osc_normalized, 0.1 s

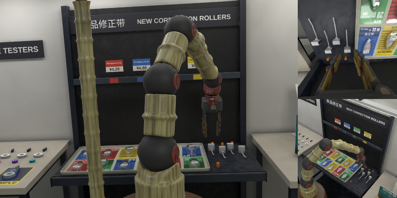R 641 -186 101, 26 2 -97, -8 100 0, 48. Base. Camera -988 -133 566, 97 15 -18, 14 -99 -5

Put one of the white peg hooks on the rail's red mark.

[0.000, 0.000, 0.000, 0.000, 0.000, 0.000, 0.27, 0.000, 0.000, 0.000]
